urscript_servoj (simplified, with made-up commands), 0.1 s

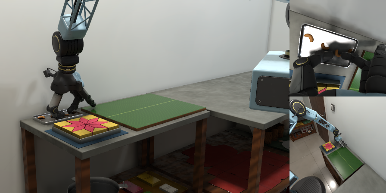R joints -15 62 -30 87 36 28 68, 856 -103 791, 19 -16 -97, -14 -98 14, 21, tips 0 -25 157, 30 120 162, 0 20 159, -30 120 162. Torso joints 535. Camera 99 906 1174, 39 -89 -24, -91 -41 2
servoj([-0.2656, 1.0778, -0.5243, 1.5208, 0.6331, 0.4936, 1.1896])
rq_move(220)
set_thumb([0.000, -0.025, 0.157])
set_index([0.030, 0.120, 0.162])
set_middle([0.000, 0.020, 0.159])
set_ring([-0.030, 0.120, 0.162])
set_torso([0.535])

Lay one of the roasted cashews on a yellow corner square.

rq_move(216)
set_thumb([0.000, -0.025, 0.158])
set_index([0.030, 0.124, 0.158])
set_middle([0.000, 0.022, 0.160])
set_ring([-0.030, 0.125, 0.158])
